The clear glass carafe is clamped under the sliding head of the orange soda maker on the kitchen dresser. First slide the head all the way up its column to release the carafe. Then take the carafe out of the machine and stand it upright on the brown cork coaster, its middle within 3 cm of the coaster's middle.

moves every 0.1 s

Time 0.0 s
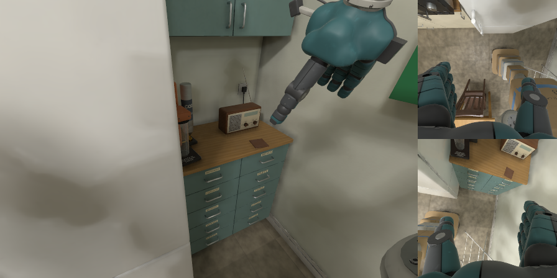C530 R559525349502590543580473554156t500404681i543593684m514593684r486593684l457593684e627496289 L398524250500600501590500544156t500597680i543407683m514407683r486407683l457407683e410467167

R501499498 L500499498
R501499498500501501500t500506500i500494500m500494500r500494500l500494500
R501499499499503503500t500511500i500489500m500489500r500489500l500489500
R500501502498506505500t500511500i500489500m500489500r500489500l500489500
R499502503497510508500t500510499i500489500m500489500r500489500l500489500
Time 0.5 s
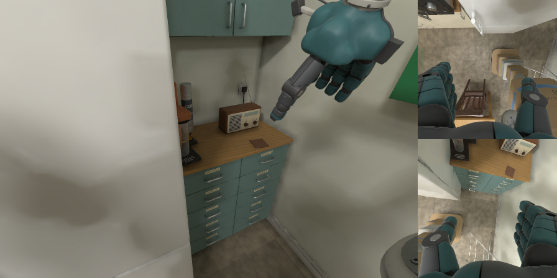C530 R559525350499591541585479549142t500414681i543582684m514582684r486582684l457582684e628499291 L398524250500600501590500544156t500597680i543407683m514407683r486407683l457407683e410467167

R498502503497513510500t500509499i500489500m500489500r500489500l500489500
R497503504496514510500t500509499i500497499m500497499r500497499l500497499e500516515
R497503505496514511500t500503499i500497499m500497499r500497499l500497499e500508509
R496503505496514510500t500503500i500498500m500498500r500498500l500498500
R496503505496514510500t500502500i500498500m500498500r500498500l500498500e500496496
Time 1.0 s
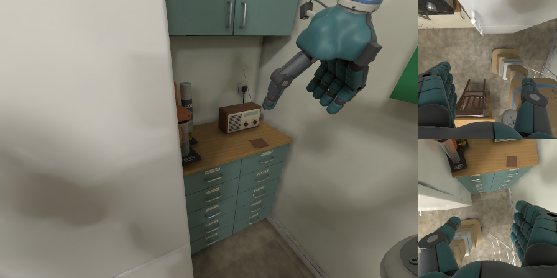C531 R557527353491593535597500525126t500422681i543574684m514574684r486574684l457574684e627502295 L399524250500600501590500544156t500597680i543407683m514407683r486407683l457407683e411467167

R495503505495514510500t500509502i500496501m500496501r500496501l500496501e499512511 L499499497
R494503506495514510500t500502500i500499500m500499500r500499500l500499500e497533532
R493505508495514510500t500506500i500497500m500497500r500497500l500497500e494535535
R493506509495514510500t500497499i500501500m500501500r500501500l500501500e493526527
R493505507495514510500t500498499i500501500m500501500r500501500l500501500
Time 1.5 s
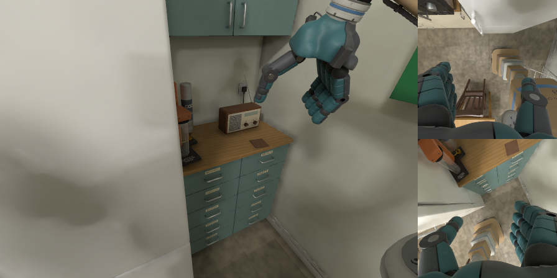C531 R553530358481594529598520497119t500427681i543572684m514572684r486572684l457572684e626513306 L398524250500600501590500544156t500597680i543407683m514407683r486407683l457407683e410467167

R493504506495514509500
R492503507494514509500
R490505509494514509500
R490506510494514509500
R490506510494514509500
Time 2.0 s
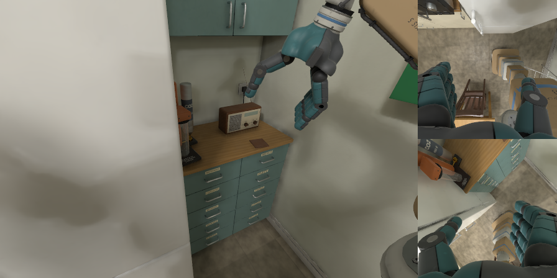C531 R548533364472593524588535468121t500425680i543572684m514572684r486572684l457572684e622522315 L398524249500600501590500544156t500597680i543407683m514407683r486407683l457407683e410467167

R490505510494514509500
R489505510494514509500
R488505510494514509500
R487505512494515509500
R487505512494515509500
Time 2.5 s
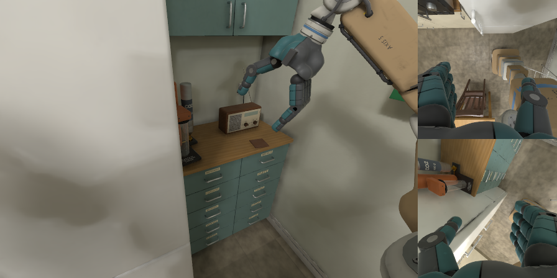C530 R542536370464591522571542444121t500425680i543572684m514572684r486572684l457572684e617531321 L399524249500600501590500544156t500597680i543407683m514407683r486407683l457407683e410467167

R486506512493514509500
R486506513493514509500
R486506513494514509500
R485506513494514509500
R484506514494514508500
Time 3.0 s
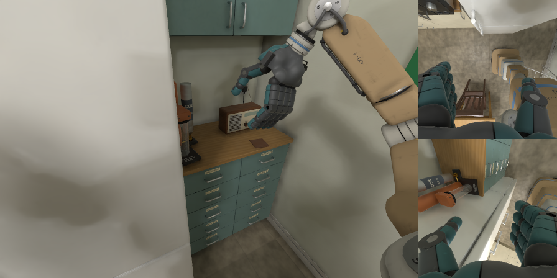C531 R533541379453586521542542420121t500425680i543572684m514572684r486572684l457572684e612539327 L399524249500600501590500544156t500597680i543407683m514407683r486407683l457407683e410467167

R484507515493514508500
R483507515493514509500
R483507516494515509500
R483507516494515508500
R482507516494515508500
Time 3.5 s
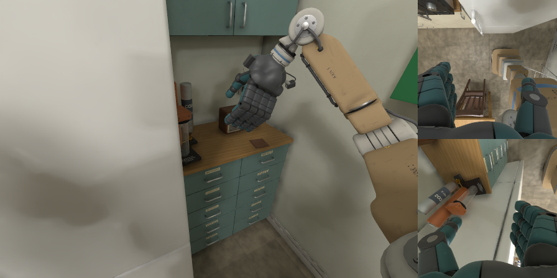C531 R524546389446581523512534407121t500425680i543572684m514572684r486572684l457572684e603548332 L399524249500600501590500544156t500597680i543407683m514407683r486407683l457407683e410467166

R481507518494515509500
R480507519495515509500
R480508519495515508500
R479508520495515508500
R478508521494515507500
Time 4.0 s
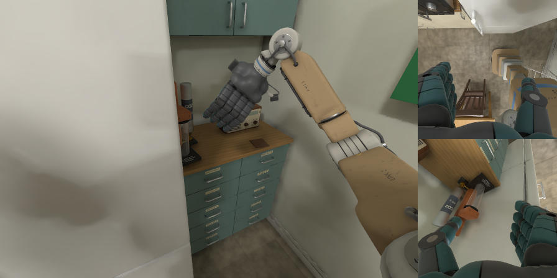C531 R514550399442576529483524404122t500425680i543572684m514572684r486572684l457572684e593557336 L399524249500600501590500544156t500597680i543407683m514407683r486407683l457407683e410467166

R476509522493515507500
R475509522493515507500
R476508523493515507500
R476508523493515507500
R475509522494515508500
